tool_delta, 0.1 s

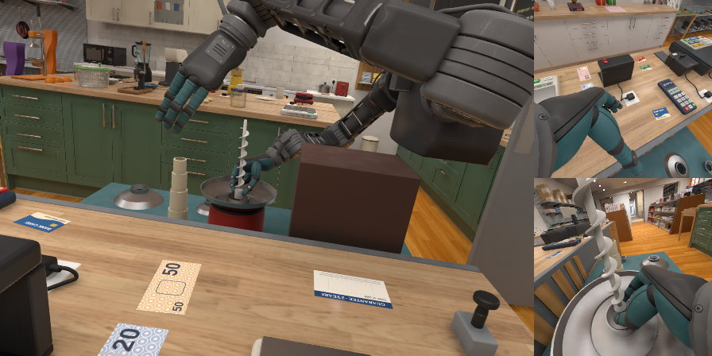R -39 371 961, -24 74 -63, -94 -1 35, 10, tips 15 29 124, 16 62 125, 6 45 62, -10 44 56. L -139 88 616, -42 80 43, 27 -34 90, 96, tips 15 12 123, 21 -106 124, 4 -106 125, -13 -107 122. Base. Camera 523, 4 32 95, 99 -12 0

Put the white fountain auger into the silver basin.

R496500504500500500490t501516495i503484495m500500501r500500500 L500500500 B500500500
